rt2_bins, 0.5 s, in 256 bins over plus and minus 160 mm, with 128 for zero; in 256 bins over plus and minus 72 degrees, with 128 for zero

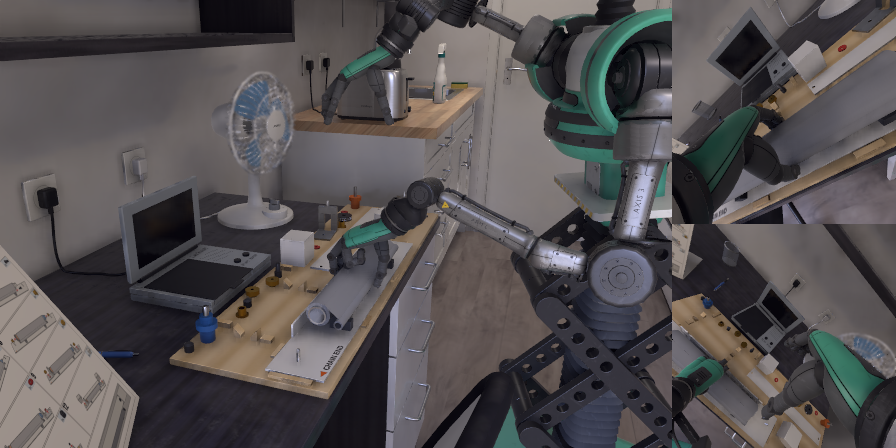R 492 29 342, 0 0 -100, 100 0 0, 96, tips 15 -12 123, 21 106 124, 4 106 125, -13 107 122, -28 104 102. L 480 119 52, 10 -1 -100, -97 24 -10, 58, tips 15 -12 125, 24 -85 125, 7 -85 125, -10 -43 56, -22 -41 51. Base. Camera 423 1130 511, 10 -94 -33, -99 -10 0

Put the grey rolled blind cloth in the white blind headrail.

0 128 128 128 128 128 128 0 128 128 128 128 128 128 128 128 128 128 128 128 128 128 128 127 128 126 128 128 128 92 126 150 132 129 116 129 128 117 130 128 128 128 128 128 128 128 128 128
